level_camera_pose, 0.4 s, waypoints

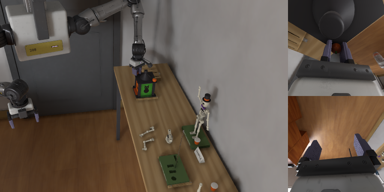R -478 899 915, 0 100 0, 89 0 46, 94. L 23 1024 1558, 0 100 0, -71 0 -70, 26. Base. Camera 1166, 4 62 79, 100 -7 0
R380725479500600500589500546094 L506756639500600500429500430026 B500500500

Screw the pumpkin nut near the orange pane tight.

L506756639500600500410500457036
